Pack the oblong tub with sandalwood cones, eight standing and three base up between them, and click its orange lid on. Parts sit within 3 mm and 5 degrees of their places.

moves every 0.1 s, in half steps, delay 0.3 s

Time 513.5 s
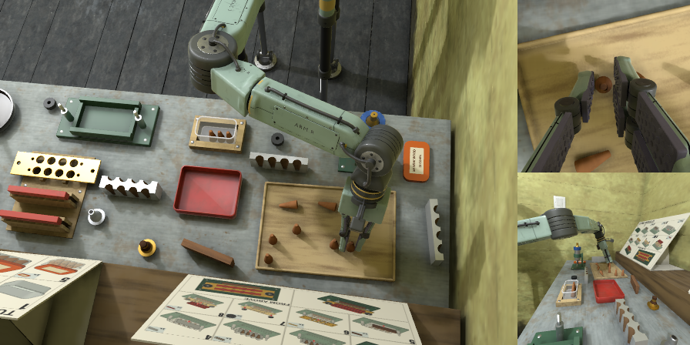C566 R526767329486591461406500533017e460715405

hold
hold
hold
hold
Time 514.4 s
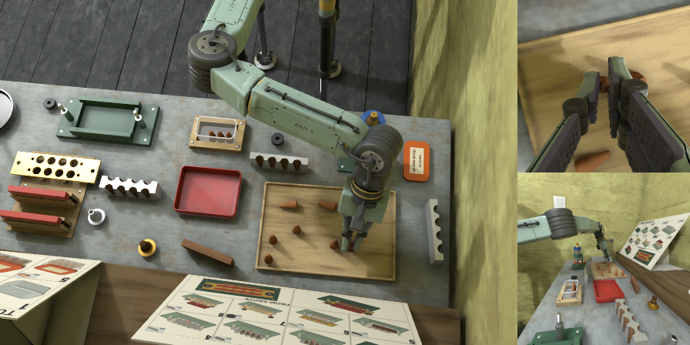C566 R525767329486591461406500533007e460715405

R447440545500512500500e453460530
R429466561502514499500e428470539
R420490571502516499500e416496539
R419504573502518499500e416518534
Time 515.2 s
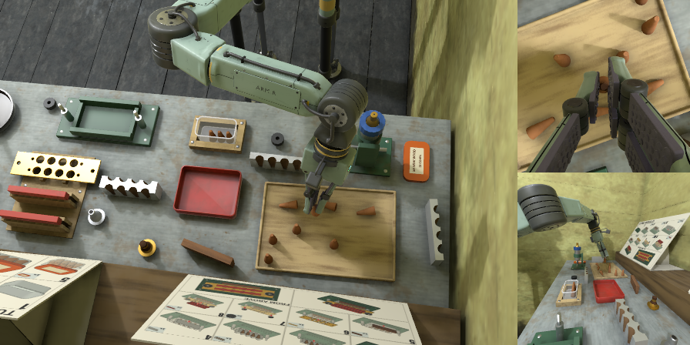C566 R505753346481591463412501547007e442708414

R417504573503520501500e433492566
R417504573503522501500e437494568
R418504572503522501500
R416504575501522502500e442490582
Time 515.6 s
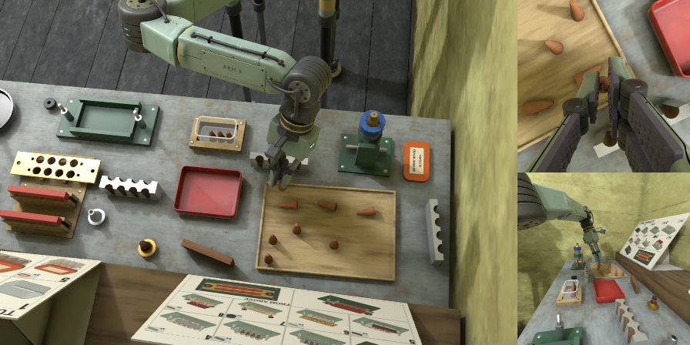C566 R488753361477591467419501559007e427708425

R418504574500520500500e449488587
R418504574501518502500e449494591
R417506573503518501500e452506592
R420504571502516499500e457514592
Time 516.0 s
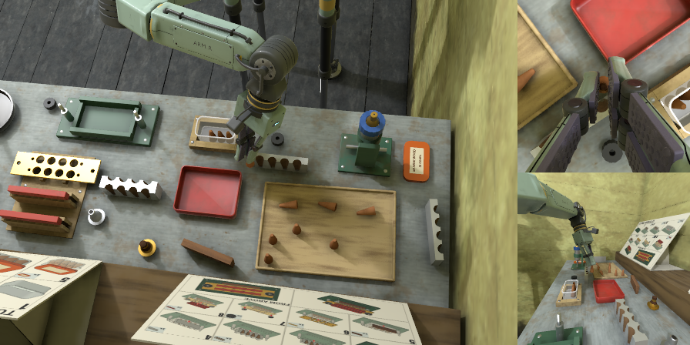C566 R471754376472591471429500570007e414707440

R422504570500514500500e461516596
R437502557501510502500
R450504543501508502500
R472502524
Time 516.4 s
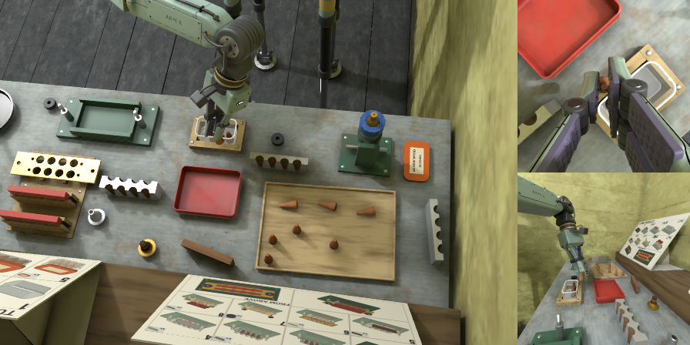C566 R454755390469591474437501578007e404708460

hold
hold
R500500500
R500502500
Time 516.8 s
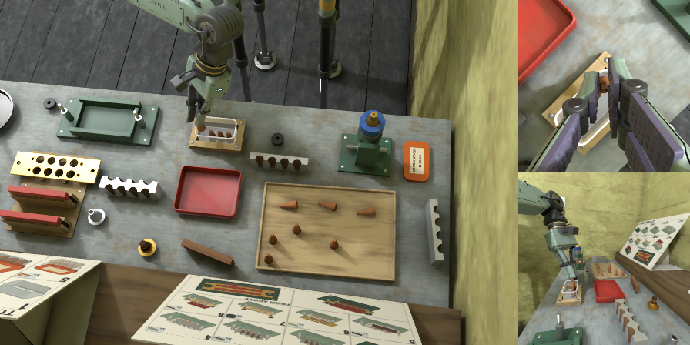C566 R445755398467591475441501581007e399711473

R500518500
R500536500
R498544501
R498544501e497512499
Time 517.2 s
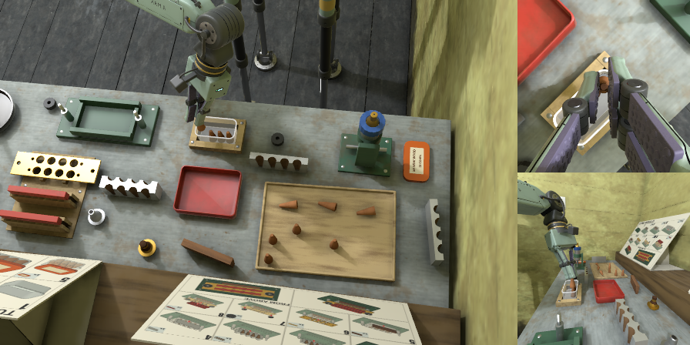C566 R445756398467591475441500581007e399711473

R500536500
R500526500
R500512500
R500504500
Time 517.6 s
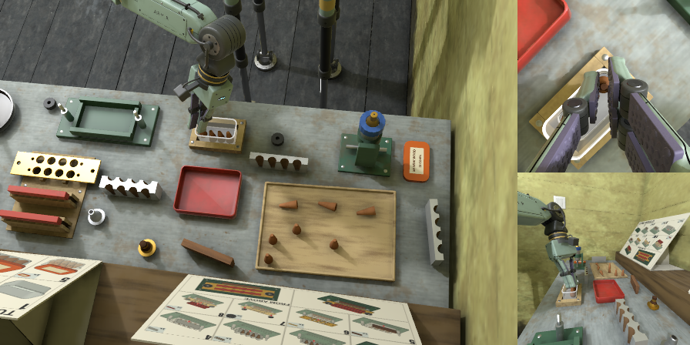C566 R445765398467591476441500581007e398714473

hold
hold
R500500500502500499504
hold
hold
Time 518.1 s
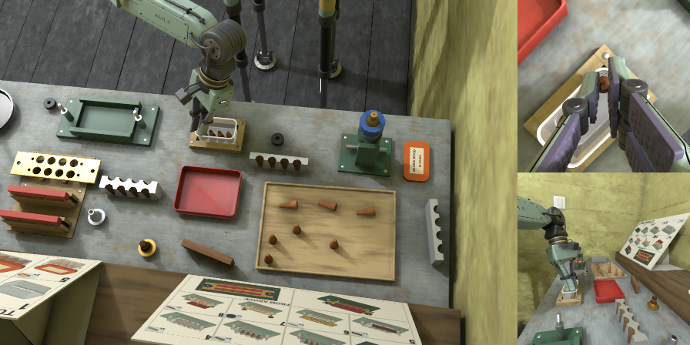C566 R445767398467591476441500581007e398715473

hold
R500492500
R500480500
R507466487500496500500
R517456464502490499500
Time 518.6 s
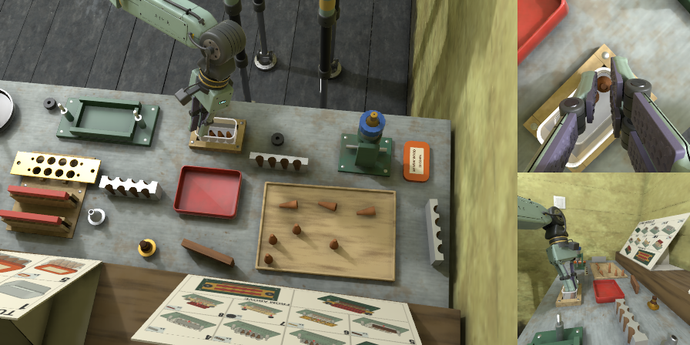C566 R445767398467591476441500581011e398715472

R530462438506478499500
R541480416508468498500
R548496404510462497500e528500414
R549500401509458495500e530506418
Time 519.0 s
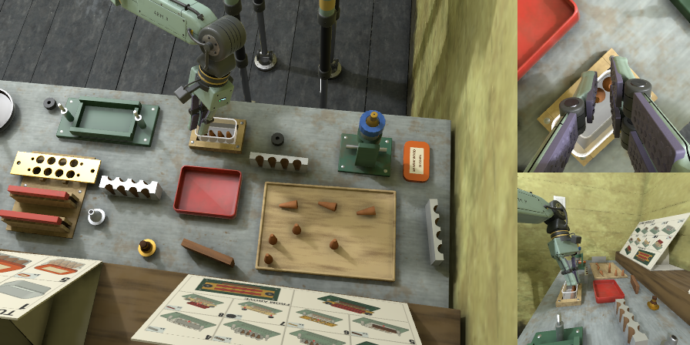C566 R447761395468592476438500579011e399713469

R548500399509452495500e532512421
R548500399507448496500e532518426
R547502402506448494500e536520428
R548500399504446495500e539522429
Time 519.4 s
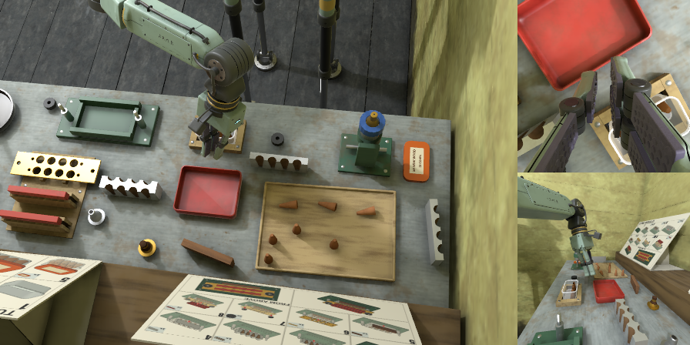C566 R456758376477594475421496561011e405712453

R548502399503448496500e544522430
R548502399500450496500e548520433
R546500404498456496500e551518438
R544500405498460496500e557518437
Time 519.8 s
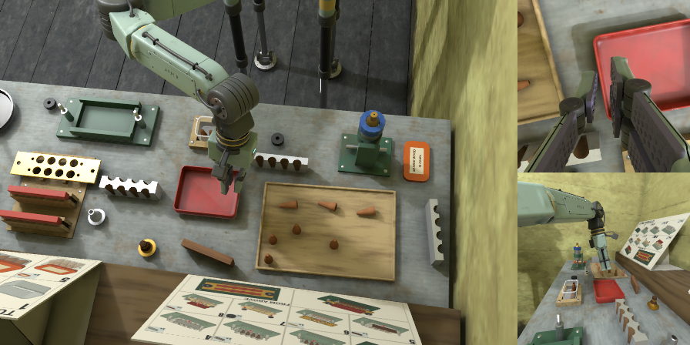C566 R466758356489596475404496528011e413716437

R542502414498466496500e558512443
R533502430496474497500
R521500455497484499500
R510500476
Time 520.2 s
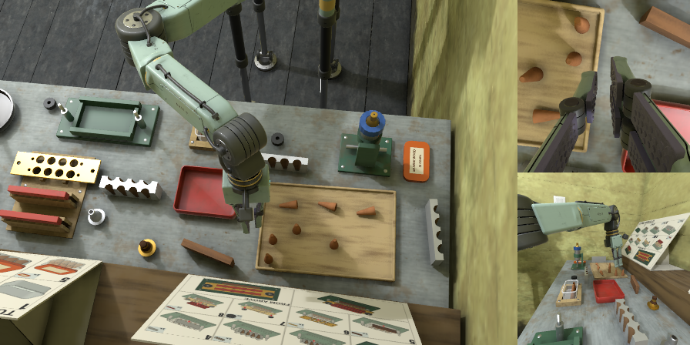C566 R476758336501597475400499495011e425720423

hold
hold
hold
R502522495498500501506
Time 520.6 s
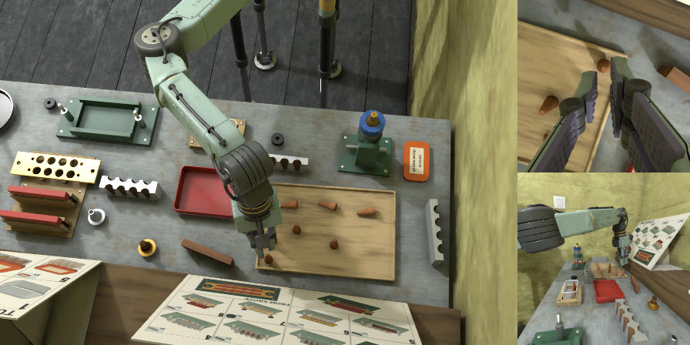C566 R481758325505597475402500482011e433721416

R501542490
R502550487
R500540488
R502522495
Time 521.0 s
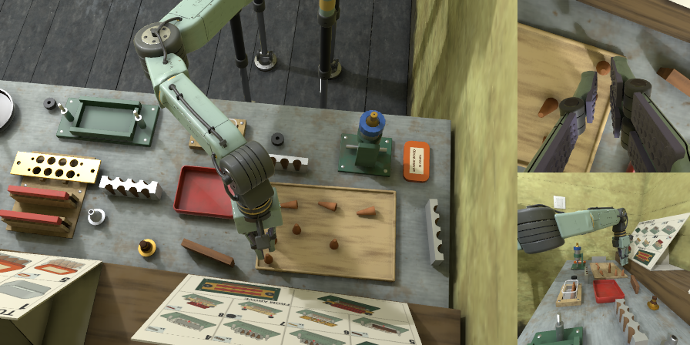C566 R481759325505596474402500482012e433722416

hold
hold
hold
R500500500500500500490
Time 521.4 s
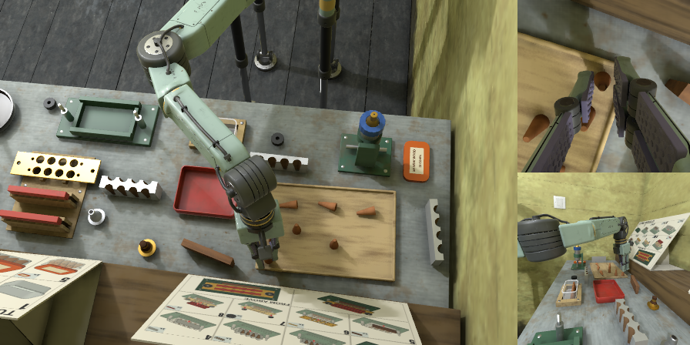C566 R482767323504596474402500482017e433726415

hold
hold
hold
hold
hold
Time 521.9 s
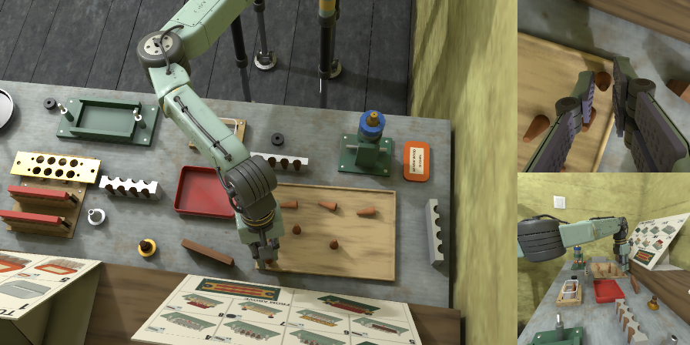C566 R482768323504596474402500482013e433726415

R500482500500500500497e503486501
R499450503e505468504
R494428522500498500500
R484430550500496500500
R473452576500494500500
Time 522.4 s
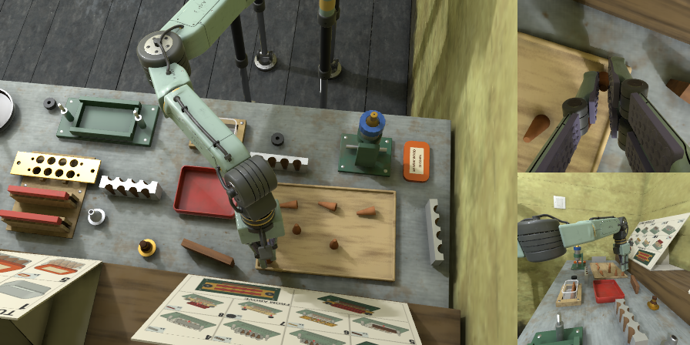C566 R482767323504596474402500482007e433726415

R469480594500494500500e430492563
R467498602502494499500e425502572
R466504605502492499500e429508575
R466506605502492499500e435514577
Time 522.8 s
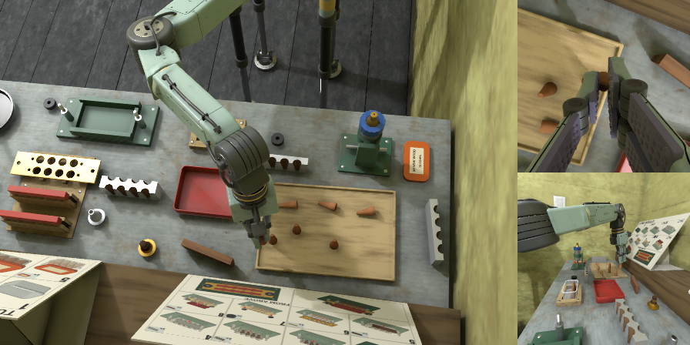C566 R479753332505596473402499480007e427719420

R466506605502492499500e439514581
R468506604504492500500e447514579
R467506607504492500500e452514583
R466504605502492499500e455522586
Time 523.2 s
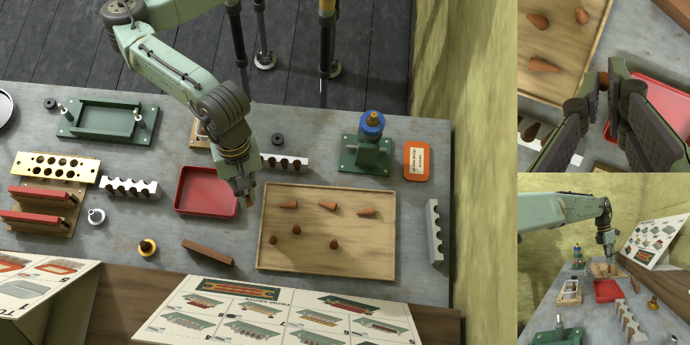C566 R472753353506596473403499475007e412721436

R466506605502492499500e460522590
R467504602503492501500
R469506601503494501500
R474504590502494499500
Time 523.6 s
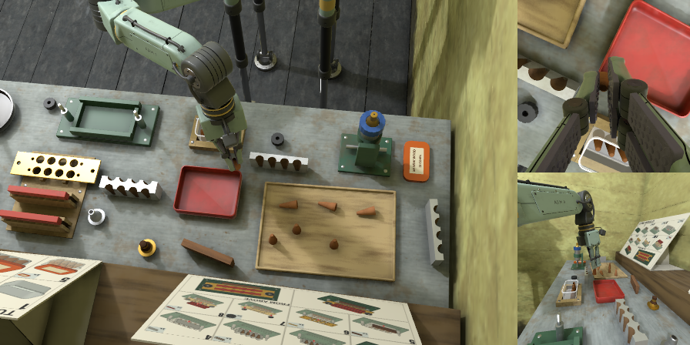C566 R465754374508596473405499470007e401724454

R477504574e486518571
R484504550
R492502523
R498502505
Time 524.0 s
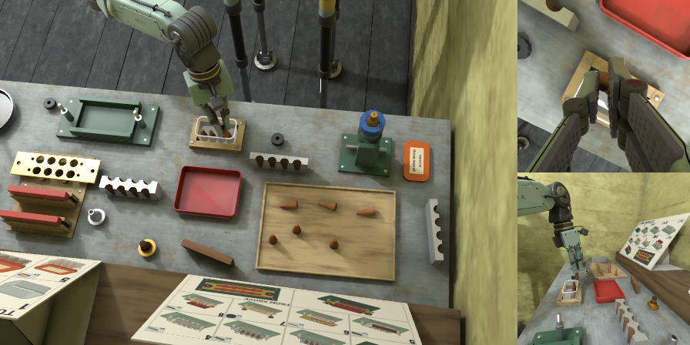C566 R458755394509596474406499465007e395730471

hold
R500500500503498501500
hold
hold
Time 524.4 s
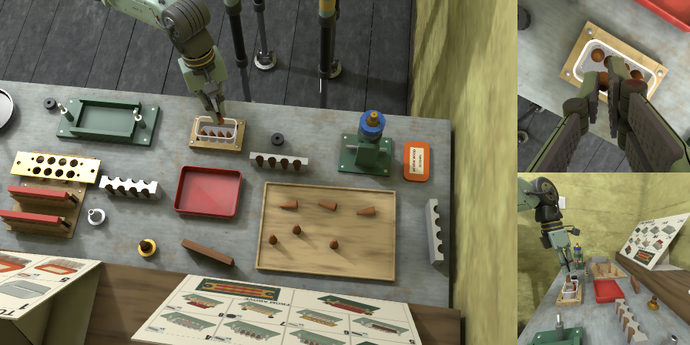C566 R456755401509596474406500465007e394731478

R500520500
R500538500
R500548500
R500544500e497524511
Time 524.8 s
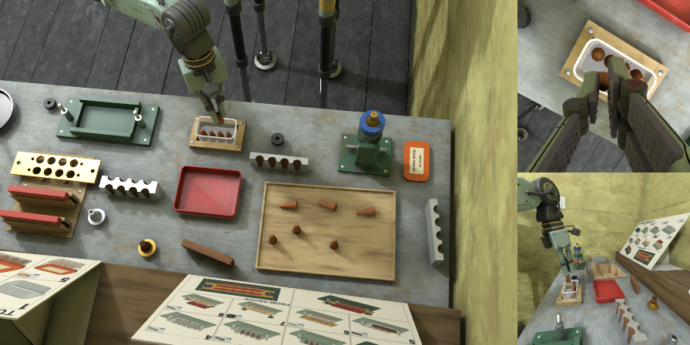C566 R456755401509597475407500464007e394731478

R500536500
R500528500
R500516500
hold
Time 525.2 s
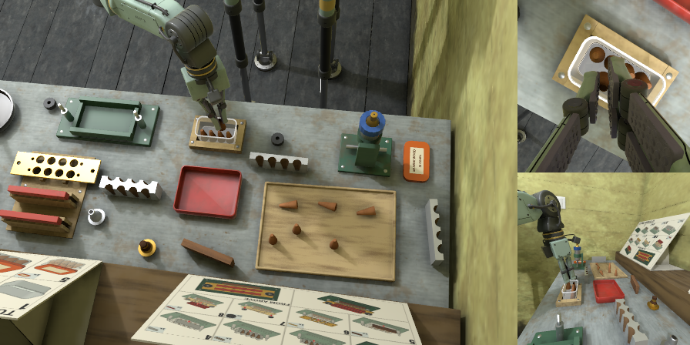C566 R456764401509597476407500464007e394736479

hold
hold
R500500500500500500504
hold
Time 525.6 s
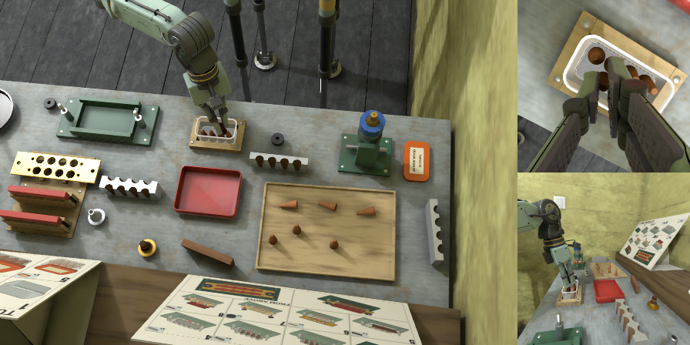C566 R456768401509597475407500464007e393738480

hold
hold
R500492500
R500478500
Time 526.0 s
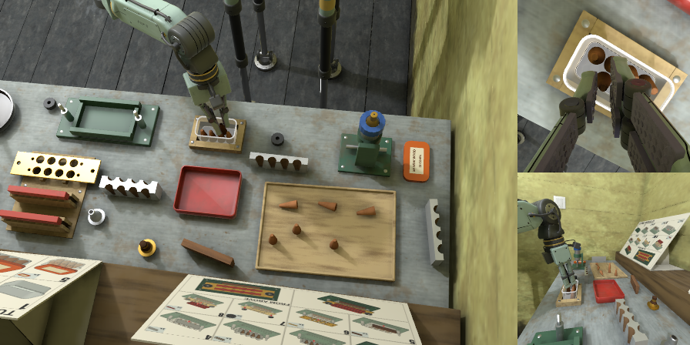C566 R456768401509597475407500464011e393738480

R509466491
R525456471500502500500
R545462448e514452426
R559480429500502500500e523456408
R570494419500502500500e532464396
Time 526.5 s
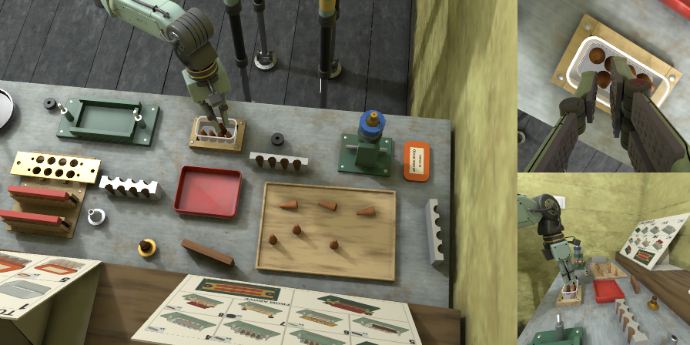C566 R456764400509596475407500464011e394736478

R572498415499504498500e539470397
R572498415e545472403
R569498417497504499500
R571500416
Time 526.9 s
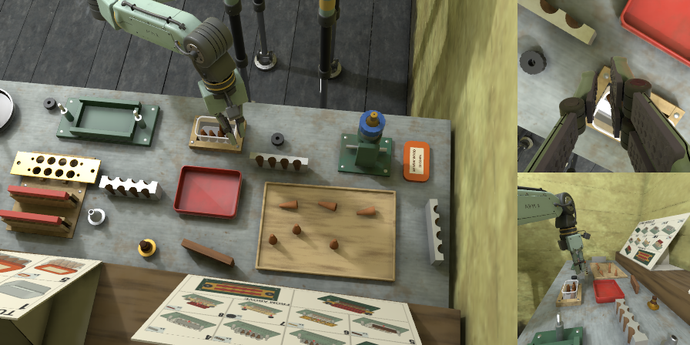C566 R468759387509597476406500465011e399727460

R572500415498504501500
R570500419e565484419
R571498418497504499500e570486423
R571500416e573488429
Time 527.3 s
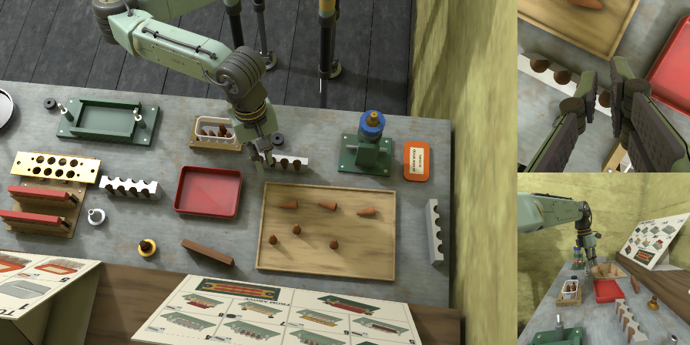C566 R483758370509597476405500467011e409722440

R571500416497502499500e576492434
R571500416497502499500e583494435
R567500418e586496440
R560500426498502501500
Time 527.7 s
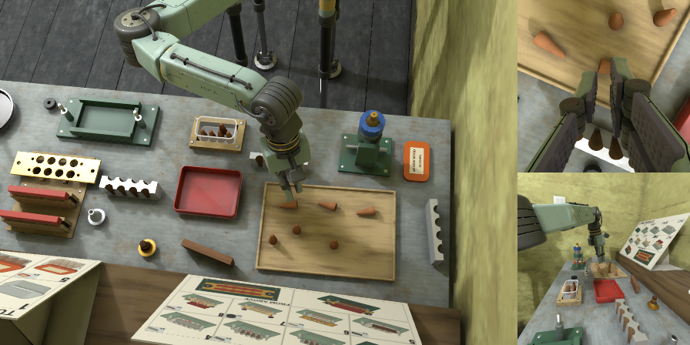C566 R498758353508597475405500470011e424719423

R548500442498502501500
R532500462497502499500
R513500482
hold
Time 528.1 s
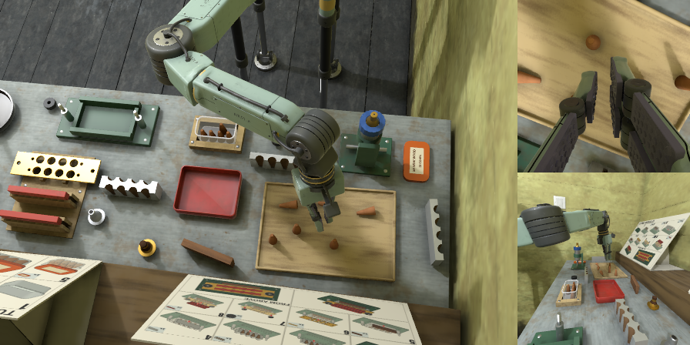C566 R512758337508597476404500471011e442718411

hold
hold
R502524495500500500506
R502544487
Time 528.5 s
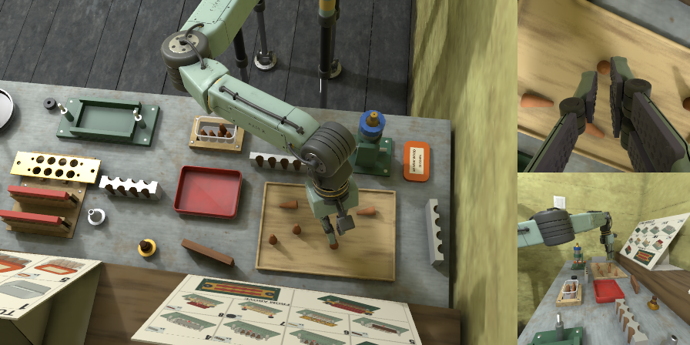C566 R516757332508596475404500472011e448719408

R504550486e503520494
R503540489
R502522495
R501508497
